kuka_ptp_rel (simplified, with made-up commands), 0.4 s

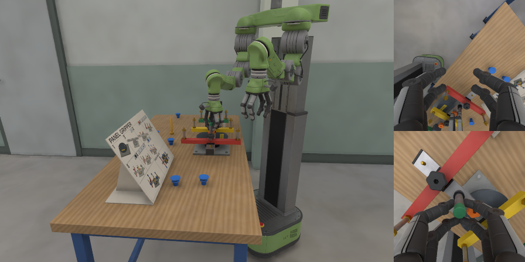R joints -35 15 50 39 133 131 -113, 505 101 157, 0 0 -100, 19 -98 0, 12, tips 18 -14 146, 18 14 146, -18 5 143, -18 -6 143. L joints 27 -1 94 23 114 156 -89, 489 400 295, 0 -1 -100, 100 7 0, 51, tips 18 33 147, 18 -33 147, -18 -34 146, -18 34 147. Torso joints 836. Base. Camera 1156 1146 572, -44 -83 -33, -88 47 -2

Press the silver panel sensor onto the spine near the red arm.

R: PTP_REL {A1 0.03, A2 0.14, A3 -0.60, A4 0.20, A5 0.58, A6 -0.72, A7 0.47}
R: GRIP(0.0)
R: SET_middle({middle_x 0.0, middle_y -1.0, middle_z -0.2})
R: SET_ring({ring_x 0.0, ring_y 1.0, ring_z -0.2})
L: PTP_REL {A1 -0.08, A2 0.44, A3 -0.44, A4 -0.09, A5 0.03, A6 -0.07, A7 0.13}
L: GRIP(51.4)
